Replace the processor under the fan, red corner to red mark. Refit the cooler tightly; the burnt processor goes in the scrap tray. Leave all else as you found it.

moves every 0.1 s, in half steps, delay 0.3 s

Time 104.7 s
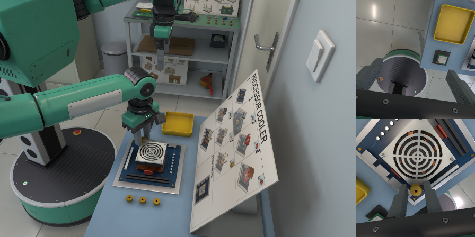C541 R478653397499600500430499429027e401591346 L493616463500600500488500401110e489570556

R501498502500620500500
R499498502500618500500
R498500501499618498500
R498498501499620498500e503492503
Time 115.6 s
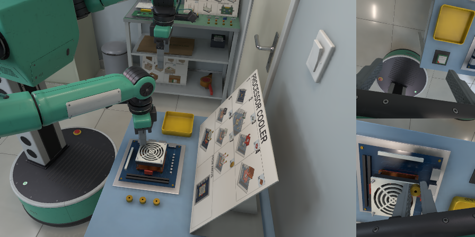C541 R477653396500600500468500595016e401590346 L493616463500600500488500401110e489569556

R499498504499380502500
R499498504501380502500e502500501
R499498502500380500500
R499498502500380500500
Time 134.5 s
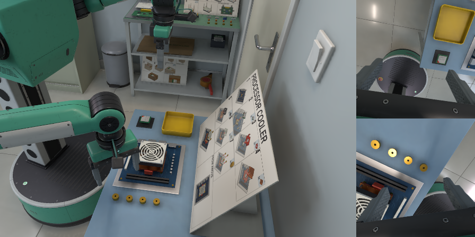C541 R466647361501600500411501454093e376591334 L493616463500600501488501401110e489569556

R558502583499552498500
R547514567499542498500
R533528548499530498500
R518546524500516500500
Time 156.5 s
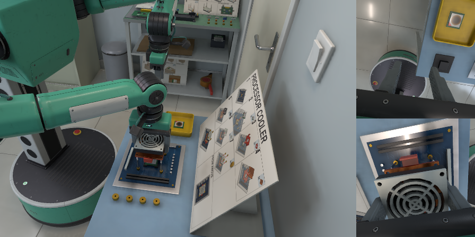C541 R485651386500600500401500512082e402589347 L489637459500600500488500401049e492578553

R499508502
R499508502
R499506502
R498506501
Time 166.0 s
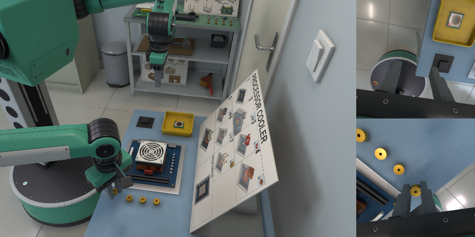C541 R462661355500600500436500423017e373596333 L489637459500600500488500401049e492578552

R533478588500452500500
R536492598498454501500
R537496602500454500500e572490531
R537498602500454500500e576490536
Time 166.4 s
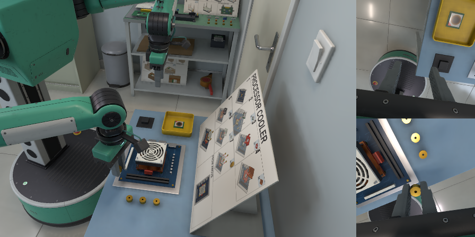C541 R466648365500600500466500406017e377591334 L489637459500600500488500401049e492578552

R535498596500456500500e572496537
R529500581500464500500e562504533
R520504561500472500500
R511510536500484500500
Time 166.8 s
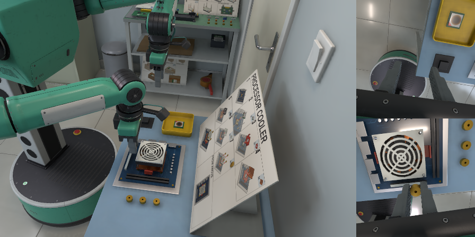C541 R474648386500600500499500400017e391589340 L489637459500600500488500401049e492579552

R503514516
R499510504
hold
hold
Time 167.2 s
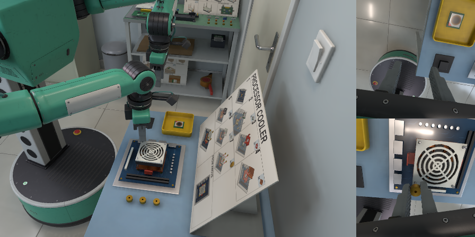C541 R478650396500600500516500401017e401590346 L489637459500600500488499401049e492578552

hold
R498502501
R498506501
R498510501
R498510501
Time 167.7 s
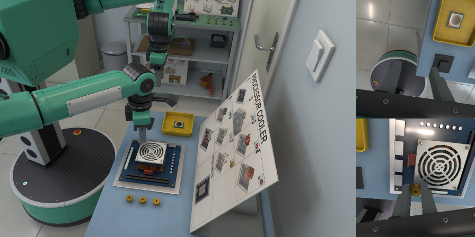C541 R478651397500600500516500401017e401590346 L489637459500600500488499401049e492578552

hold
hold
hold
hold
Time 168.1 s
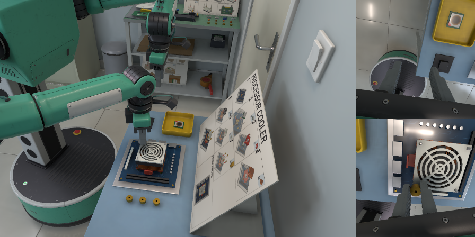C541 R478653396500600499516499401017e401591346 L489637459500600500488499401049e492578553

R499498502502546499500
R499500502501592498500
R499500502501614498500
R499500502501616498500e500496500
R499500502502616499500
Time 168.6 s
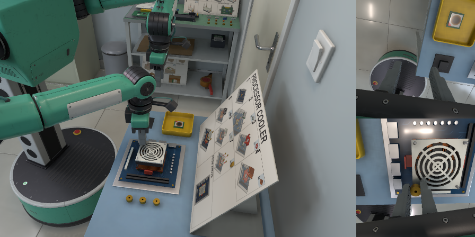C541 R478653396500600500495500400017e401591346 L489637459500600500488499401049e492578552

R499500502502616499500
R499500502501616498500
R499500502501616498500
R499500502501616498500e500496500
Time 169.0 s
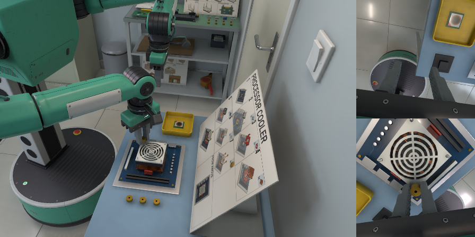C541 R478653396500600500423500437017e401591346 L489637459500600500488499401049e492578552

R499500502501616498500
R499500504501616498500
R499500504501616498500
R499500504499616498500e506496505
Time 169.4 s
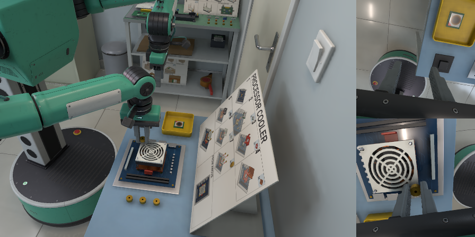C541 R478653396500600500401500515017e401591346 L489637459500600500488499401049e492578552

R499500502499618498500
R501500502501616498500
R501500502501616498500
R501500502499616498500
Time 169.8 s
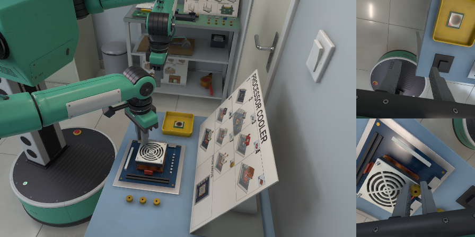C541 R477653396500600500445500583017e401590346 L489638459500600500488500401049e492578552

R501500502499616498500e502494501
R501498502499616498500
R501498502499616498500
R501498502501618498500
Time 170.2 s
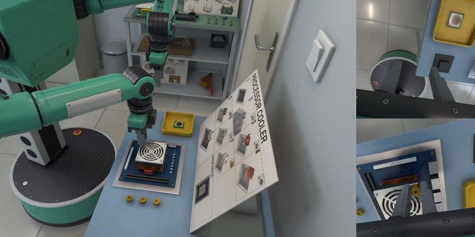C541 R477653396500600500526500597017e401590346 L489637459500600500488499401049e492578553

R501498502501616498500e506496505
R500498500501616498500
R500498500499614498500
R500498500499616498500
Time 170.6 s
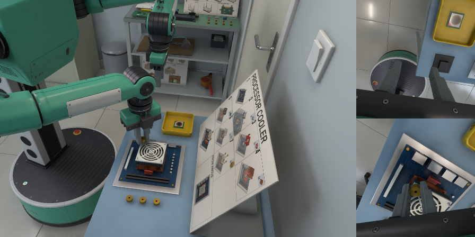C541 R478653397500600500589500546017e401589346 L489637459500600500488500401049e492578552

R500498500499608498500e506494505
R498498501499570498500
R498498501499528498500
hold
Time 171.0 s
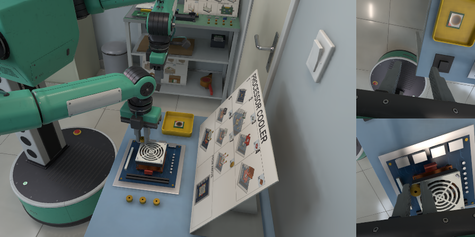C541 R478653397500600500594500465017e401588346 L489637459500600500488499401049e492578552

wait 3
R498500501
R498500499
hold
hold
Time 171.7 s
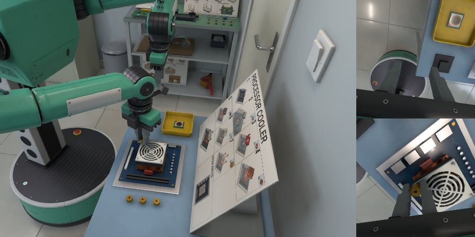C541 R478653397500600500584500446017e401587346 L489637459500600499488499401049e492578553

R498498501
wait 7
R498498501500452500510
R498498499500404500500
R498498499498382501500
R496498501498382501500
R499498502498382501500e502502501
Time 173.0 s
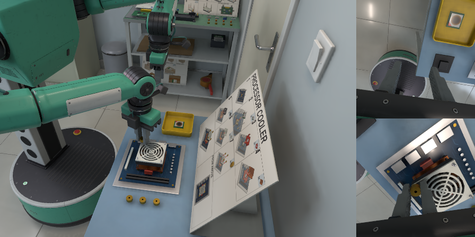C541 R478653397500600500590500457018e401587346 L489637459500600499488499401049e492578552

R499498502498382501500
R499498502498382501500
R498498501501380502500
R498498501501380502500
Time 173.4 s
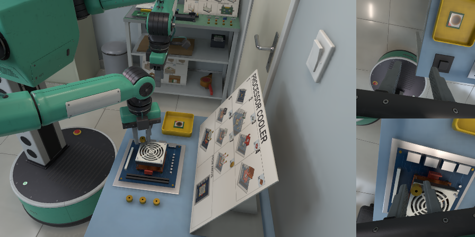C541 R477653396500600500592500539027e401589346 L489637459500600500488499401049e492578552

R498498501500382500500e500500500
R499498502498382501500
R499498502498382501500
R499498502500380500500
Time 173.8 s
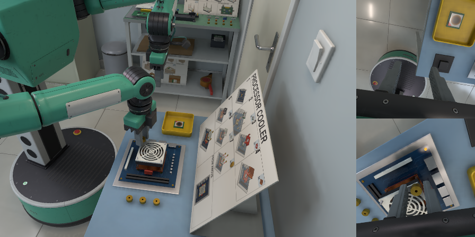C541 R477653396500600500530500595027e401590345 L489637459500600500488499401049e492578552

R498498501500380500500
R498498501498380501500e502502501
R498498501499382502500
R501498502499382502500
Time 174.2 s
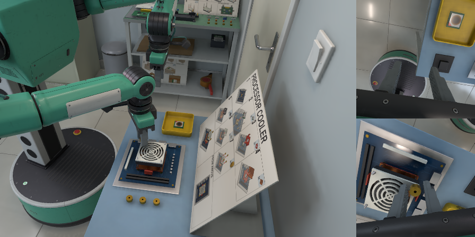C541 R477653396500600500448500586027e401590345 L489637459500600499488499401049e492578552

R500498500500382500500
R498498501500382500500
R496498501499380502500e500500500
R497498503499380502500
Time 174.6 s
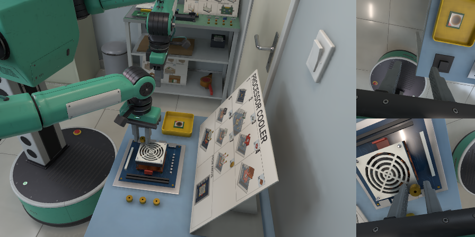C541 R478653396500600500401500516027e401591346 L489637459500600499488499401049e492578552

R499498502498380501500
R500498500500382500500
R498498501501380502500e502502501
R498498501499380502500
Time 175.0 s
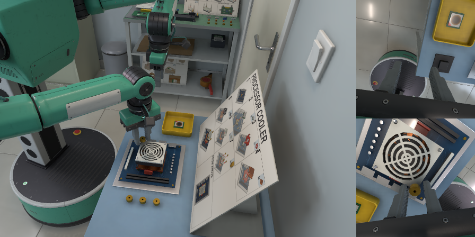C541 R477653396500600500423500436027e401591345 L489637459500600500488499401049e492579552

R499498502498388501500
R499500502500430500500
R498498501500472500500
hold
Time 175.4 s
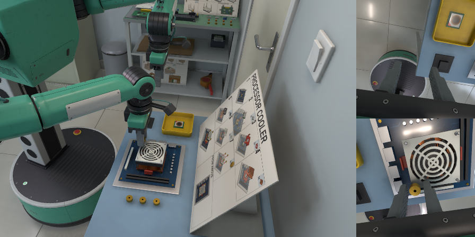C541 R477653396500600500499500400027e401592345 L489637459500600500488499401049e492578552

hold
R501498502500548500483
R501498502500596500500e508496506
R501500502499618498500
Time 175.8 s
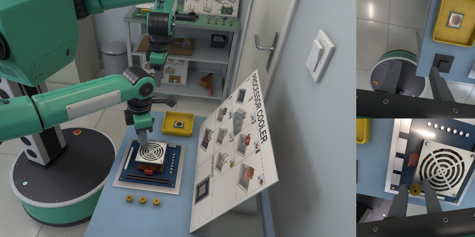C541 R477653396500600500530500405027e401592345 L489637459500600500488499401049e492578552

R500500500499620498500
R500500500499620498500
R500500500499620498500e502496501
R500500500501620498500
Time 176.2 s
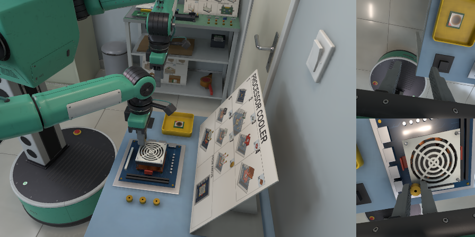C541 R477653396500600500476500403017e401592346 L489637459500600499488499401049e492579552

R500500500501620498500
R500498500499618498500
R500498500499620498500e500496500
R500498500499620498500
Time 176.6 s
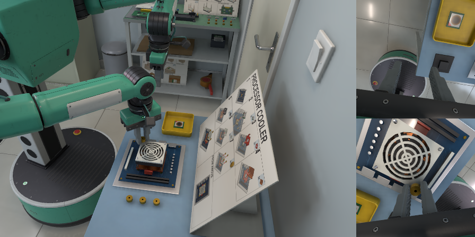C541 R478653396500600500411500455017e401591346 L489637459500600499488499401049e492578552

R500498500499620498500
R500498500499620498500
R500498500499618498500e503494503
R498498501499620496500
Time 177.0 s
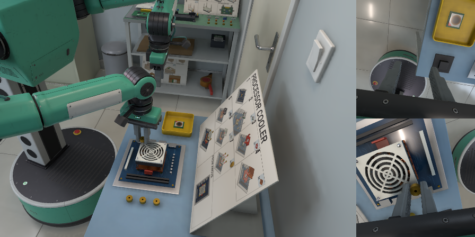C541 R478653396499600500407499538017e401591346 L489637459500600499488499401049e492578552

R498498501499618496500
R498498501499620498500
R498498501500620500500
R498498501500620500500e502494501
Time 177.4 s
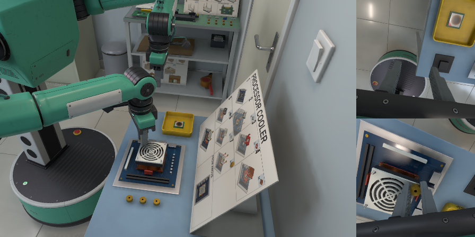C541 R478653396500600501468499595017e401590346 L489638459500600499488499401049e492579552

R498498501499618498500
R498498501499618498500
R498498501499620498500
R498498501501620498500e506494505
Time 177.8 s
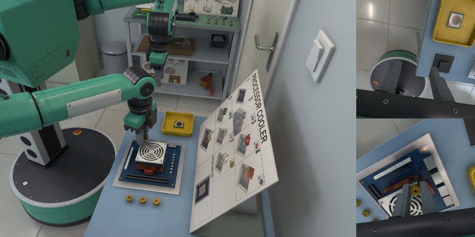C541 R478653396500600500551500586017e401589346 L489637459500600500488499401049e492579553

R498498501501620498500
R500498500501620498500
R500498500499612498500
R500498500499572498500
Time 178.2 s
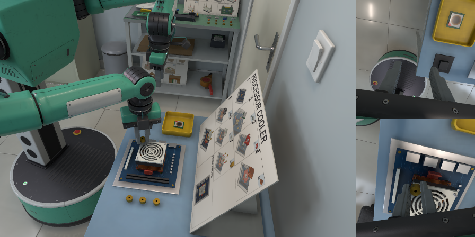C541 R478653396500600500598500518017e401588346 L489637459500600500488500401049e492578552

hold
R500498500499506498500
hold
hold
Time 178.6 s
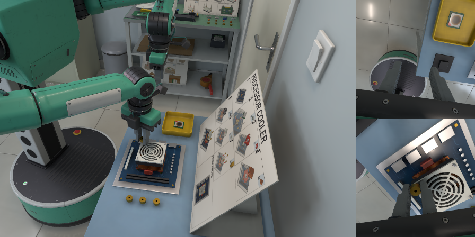C541 R478653396500600500585500448017e401588346 L489637459500600499488499401049e492578552

R500498500500450500510
R500498500500404500500e502500501
R499498502500382500500
R499496502499380498500
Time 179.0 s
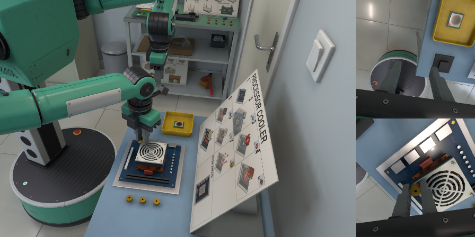C541 R478653396500600500584500445017e401588346 L489637459500600499488499401049e492578552

R498498501498380501500
R498498501498382501500
R499498502500382500500e502504501
R499498502500380500500
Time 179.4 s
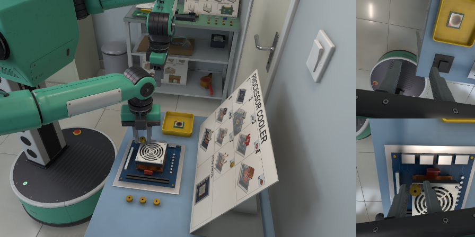C541 R478653396500600500598500518027e401588346 L489637459500600500488499401049e492578552

R498498501498380501500
R499498502498382501500
R499500502501380502500
R498500501501380502500e502502501
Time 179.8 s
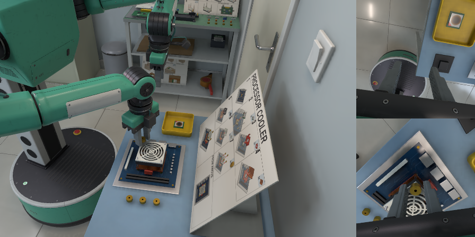C541 R478653396500600500550500586027e401589346 L489637459500600500488499401049e492578552

R498498501500380500500
R498496501498382501500
R499498502498380501500
R499498502500380500500
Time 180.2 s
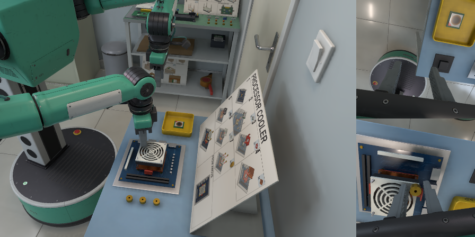C541 R478653396500600500467500595027e401590346 L489637459500600500488499401049e492578552

R498498501501380502500e500502500
R498498501499380502500
R498498501498380501500
R499498502500382500500
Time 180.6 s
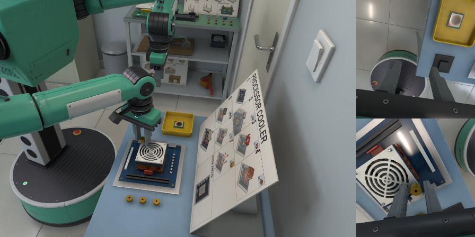C541 R478653396500600500407500537027e401591345 L489637459500600499488499401049e492578552

R498498501501382502500e502502501
R498498501499380502500
R499498502498380501500
R499500502500380500500
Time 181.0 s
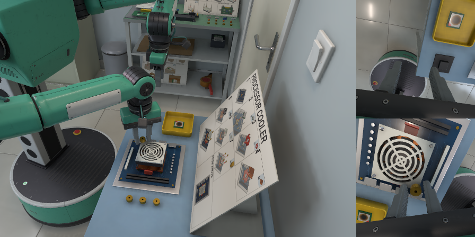C541 R478653396500600500411500454027e401592345 L489637459500600499488499401049e492578553

R498498501500382500500
R498498501498388501500e502500501
R499498502498428501500
R499498502500472500500
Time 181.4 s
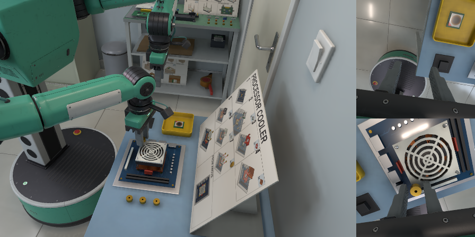C541 R478653396500600500477500403027e401592345 L489637459500600499488499401049e492578552

R498498501500496500500
hold
R500496500500508500483
R501498502500548500500
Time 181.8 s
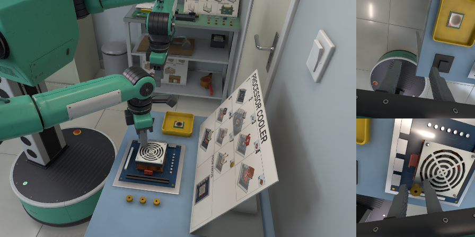C541 R478653396500600500530500405027e401592345 L489637459500600499488499401049e492578552

R499498502500592500500
R500498500499614498500e506494505
R500500500499618498500
R500498500499620498493
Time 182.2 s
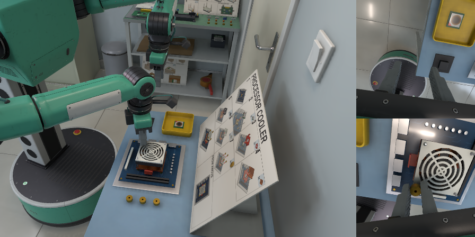C541 R478653396500600500517500402017e401592345 L489637459500600500488499401049e492578552

R500498500499620498500
R500498500499620498500
R500498500501620498500e502498501
R500498500501618498500
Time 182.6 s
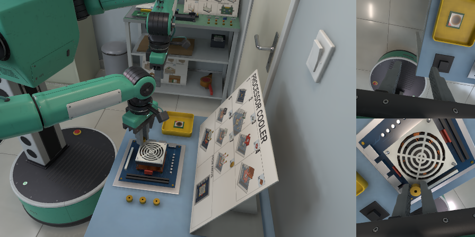C541 R478653396500600500438500421017e401591346 L489637459500600499488499401049e492579552

R500498500499620498500
R500498500499620498500
R500498500499620498500e503492503
R500498500499620496500
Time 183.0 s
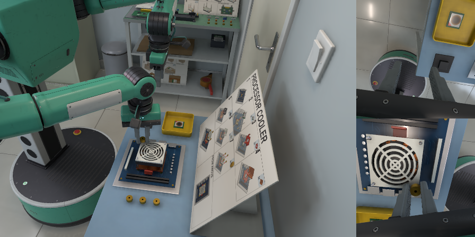C541 R478653396499600500400499495017e401591346 L489637459500600500488499401049e492578552

R500498500499620496500
R500498500499620498500
R500498500499620498500
R500498500499618498500
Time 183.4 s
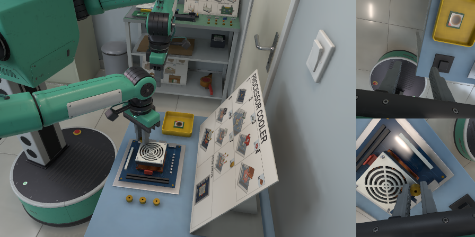C541 R478653396499600500431499573017e401590346 L489638459500600499488499401049e492579552

R500498500499618498500e502496501
R500498500499620498500
R500498500499620498500
R500498500499620498500e503492503
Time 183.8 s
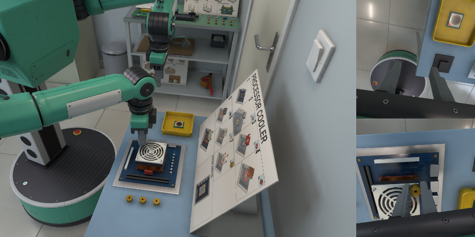C541 R478653396499600500510500600017e401590346 L489637459500600499488499401049e492579552

R500498500499620498500
R500498500499620498500
R500498500499620498500
R500498500499620498500
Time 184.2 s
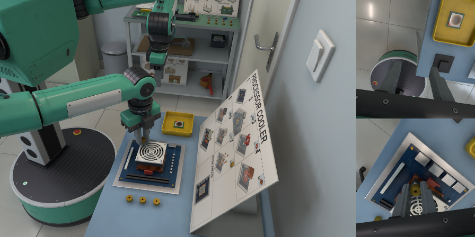C541 R478653396499600500582500557017e401589346 L489637459500600500488500401049e492579552

R500498500499612498500
R500498500499570498500
R500498500498528499500
hold
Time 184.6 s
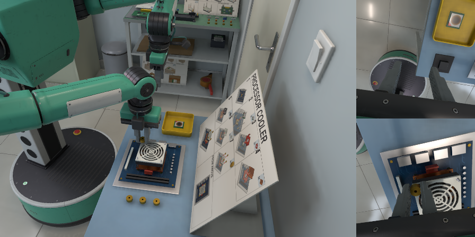C541 R478653396499600501597501475017e401588346 L489637459500600500488499401049e492579552

hold
R500498500499452498510e500498500
R500498500500404500500
R500498500500380500500
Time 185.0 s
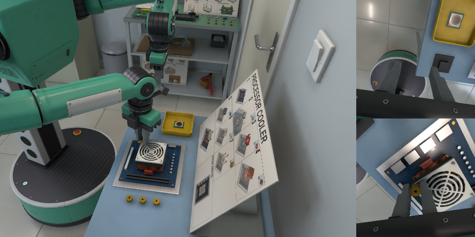C541 R478653396499600500584501445017e401588346 L489637459500600500488499401049e492579552

R498498501498380501500
R498498501498380501500
R499498502500380500500e502502501
R499498502500380500500
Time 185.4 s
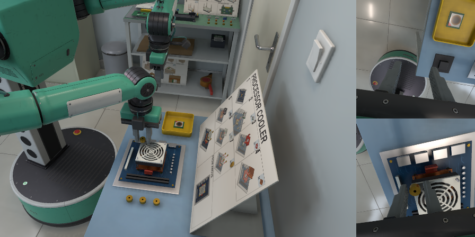C541 R478653396500600500600500496027e401588346 L489637459500600500488499401049e492578552

R498498501500380500500
R498498501498382501500
R498498501498382501500
R499498502501380502500e502504501
